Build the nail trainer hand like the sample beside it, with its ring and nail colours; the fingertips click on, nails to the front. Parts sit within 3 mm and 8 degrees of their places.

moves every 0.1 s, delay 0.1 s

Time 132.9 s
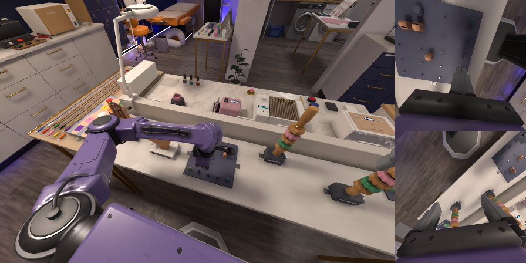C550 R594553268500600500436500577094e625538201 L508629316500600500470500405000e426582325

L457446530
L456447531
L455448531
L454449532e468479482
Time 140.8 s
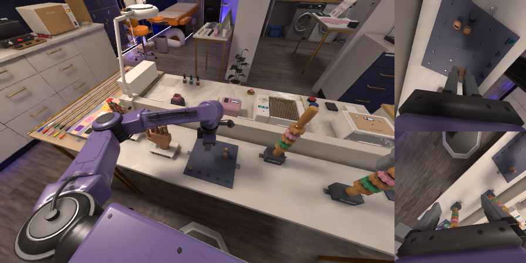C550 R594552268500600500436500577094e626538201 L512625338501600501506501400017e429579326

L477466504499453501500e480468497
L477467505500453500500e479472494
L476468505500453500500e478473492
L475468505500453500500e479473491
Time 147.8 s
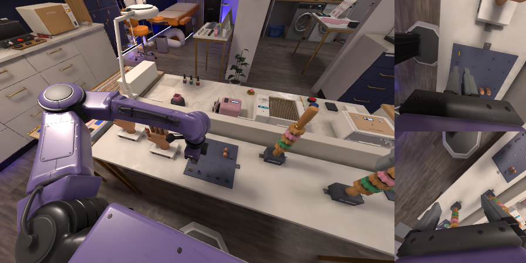C550 R594553268500600500436500577094e626538201 L500625318499600500530500595013e418551321

L511533491
L505519495
L502507498500500499500
hold
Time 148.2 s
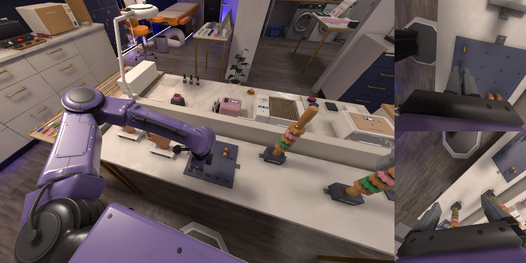C550 R594552268500600500436500577094e626538201 L504635315500600500530500595013e424556325

L500500500
hold
L500502501
L500507501
L500511501
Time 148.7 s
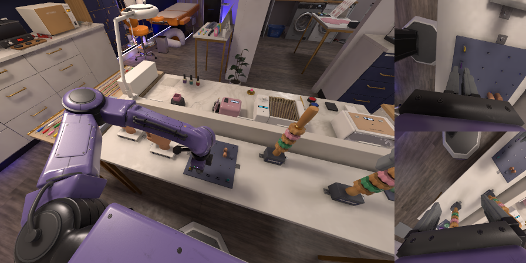C550 R594552268500600500436500577094e626538201 L504636315500600500530500595013e424557325

L500514501
L500513501
L500510501
L499506500
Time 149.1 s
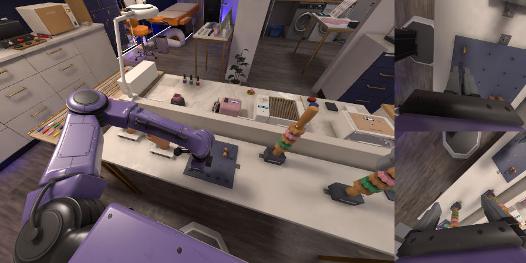C550 R594552268500600500436500577094e626538201 L504640315500600500530500595013e425559325

hold
hold
hold
L500500500500500500487
hold
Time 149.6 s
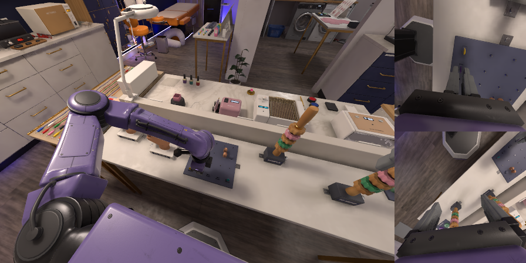C550 R594552268500600500436500577094e626538201 L504641315500600500530500595013e425559326

hold
hold
hold
hold
L500485500
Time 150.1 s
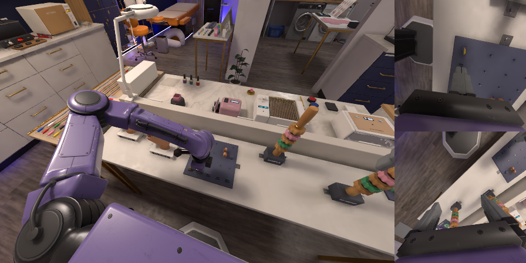C550 R594552268500600500436500577094e626538201 L504641315500600500530500595000e425559326

L498469501e491487496
L494449505e484477491
L488438508e477474487
L481432514e471472482
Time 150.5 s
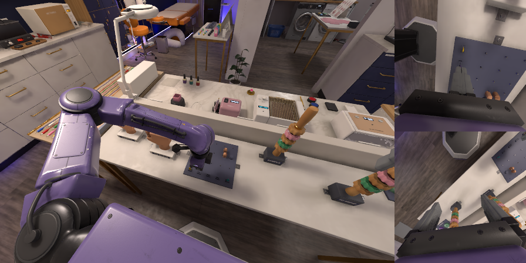C550 R594553268500600500436500577094e626538201 L503631316500600500530500595000e423556324

L475431518e467475479
L468434524e464480476
L463438527e463486475
L458442531
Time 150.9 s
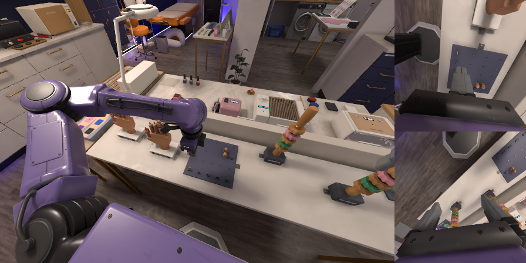C550 R594552268500600500436500577094e626538201 L496610322501600500530499595000e413548318

L455446533
L452451536
L449456538
L446463540
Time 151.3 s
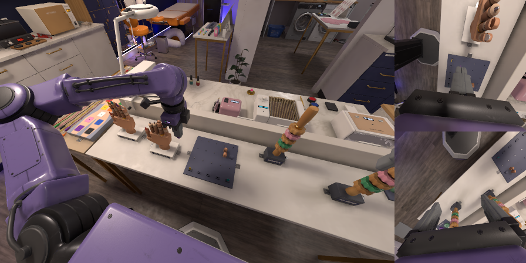C550 R594552268500600500436500577094e626538201 L482593332501600500530500595000e402545310

L445472540
L453488535e482513488
L464502527
L478509516
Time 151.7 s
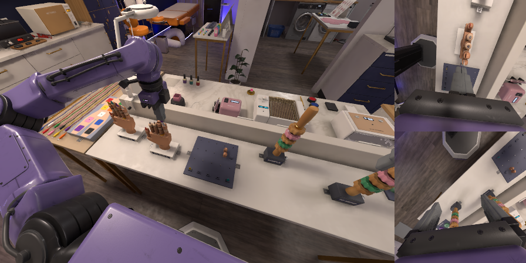C550 R594552268500600500436500577094e626538202 L466585344501600500530500595000e395547304

hold
hold
hold
hold
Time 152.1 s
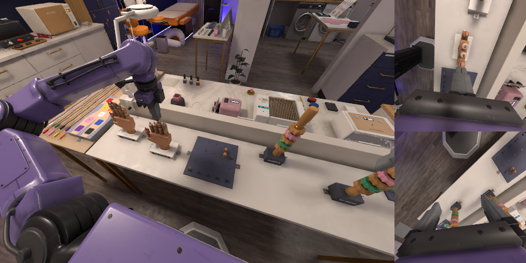C550 R594553268500600500436500577094e626538201 L462588347500600500530500595000e392551303

hold
L500501500
L500503500
L500506500
L500507501
L500508501
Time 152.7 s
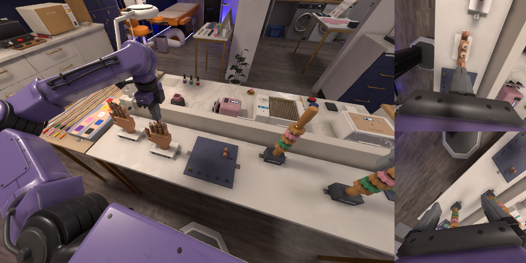C550 R594553268500600500436500577094e626538201 L462588347500600500530500595000e392551303

L500507501
L500508500
L500508500
L500508500
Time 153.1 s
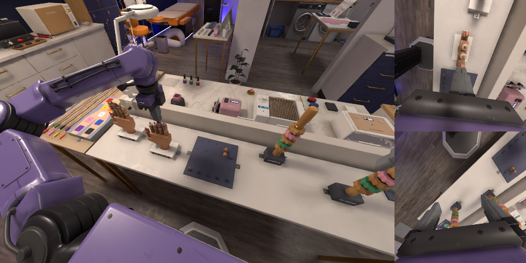C550 R594553268500600500436500577094e626538201 L462591347500600500530500595000e392552303

L500507500
L500505500
hold
hold
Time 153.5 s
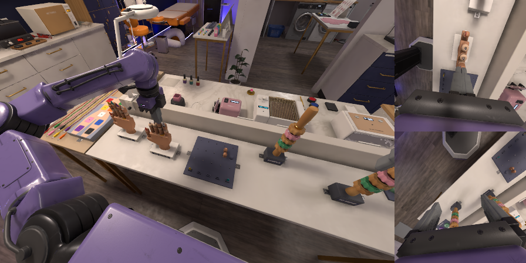C550 R594553268500600500436500577094e626538201 L462593347500600500530500595000e392552303

hold
L500501500500500500512
hold
hold
hold
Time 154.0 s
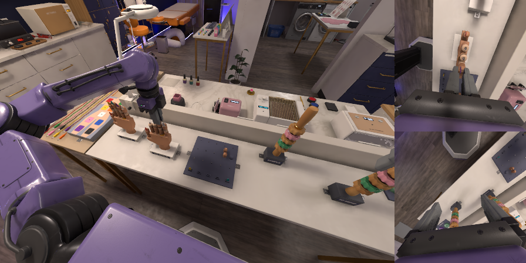C550 R594553268500600500436500577094e626538201 L462593347500600500530500595013e392553303

L501495499
L504485499
L515481499500502500500
L534487499500507500500
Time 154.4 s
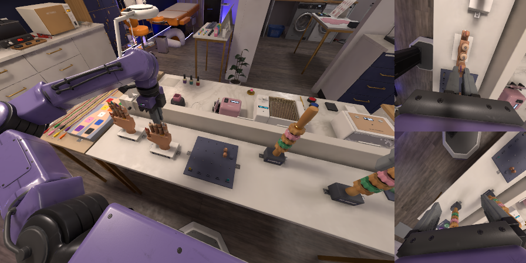C550 R594553268500600500436500577094e626538201 L463591347500600500530500595013e392552303

L551500498500516500500e533487526
L564514498500527500500
L568525498500536500515
L569532498500542499500
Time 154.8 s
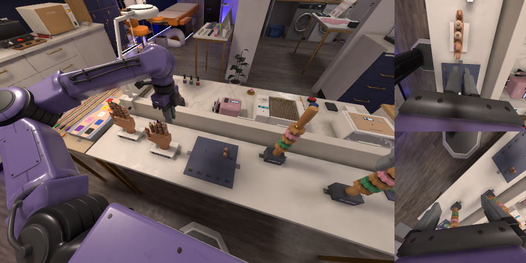C550 R594552268500600500436500577094e626538202 L478591347499600500547500588014e401547310

L569536497500544499500e551513533
L568538497500545499500e553519531
L567540497500545499500e555525528
L566542497500545499500e556528524
